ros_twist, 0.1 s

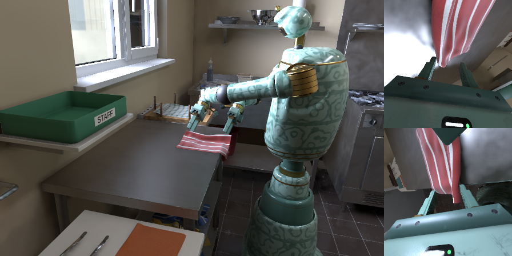R 342 14 927, 29 60 -74, -1 -78 -63, 56. L 526 11 924, 30 60 -74, 0 78 63, 56. Base. Camera 205 1318 1413, 22 -91 -34, -97 -24 3

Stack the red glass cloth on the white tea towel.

right_twist: {linear: {x: -0.002, y: -0.077, z: 0.082}, angular: {x: -0.40, y: -0.12, z: 0.16}}
right_gripper: {position: 0.061}
left_twist: {linear: {x: -0.015, y: -0.036, z: 0.085}, angular: {x: -0.51, y: -0.12, z: 0.18}}
left_gripper: {position: 0.059}
cmd_vel: {linear: {x: 0.000, y: 0.000}, angular: {z: 0.00}}
